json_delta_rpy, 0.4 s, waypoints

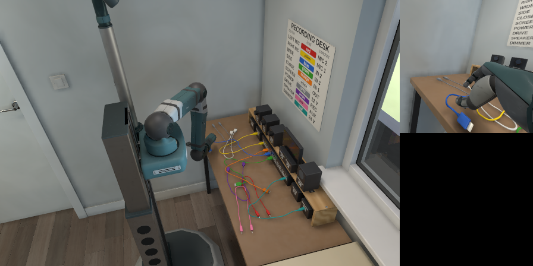R 336 413 70, 13 71 -69, 80 34 50, 17, tips 15 24 124, 15 69 125, 7 44 74. Base. Camera 86 -1004 1219, 11 79 -60, 98 -20 -9

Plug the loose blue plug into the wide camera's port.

{"arm": {"position": {"x": -4.5, "y": -13.0, "z": -3.1}, "rotation": {"roll": 11.8, "pitch": 11.6, "yaw": -3.8}, "thumb": {"thumb_x": -0.1, "thumb_y": 0.0, "thumb_z": 0.0}, "index": {"index_x": -0.4, "index_y": 0.3, "index_z": 0.1}, "middle": {"middle_x": 0.0, "middle_y": 0.1, "middle_z": -0.3}}, "base": {"forward": -0.1, "left": 0.0, "turn_left": 0.0}}
